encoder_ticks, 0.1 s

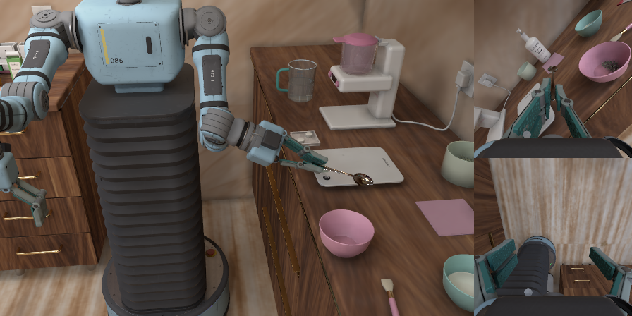R joints 70 0 45 0 -115 0, 553 -212 83, 0 0 -100, 0 -100 0, 120. L joints 34 0 95 -66 -96 8, 472 422 127, 18 91 -38, 67 -39 -63, 8. Torso joints 346. Camera 1243 185 640, -84 7 -53, 9 100 -1
2841,2048,2564,2049,739,2048,120,2436,2049,3124,1298,961,2138,8,346

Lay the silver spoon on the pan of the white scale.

2839,2048,2567,2048,738,2048,120,2378,2094,3169,1287,929,2321,0,346
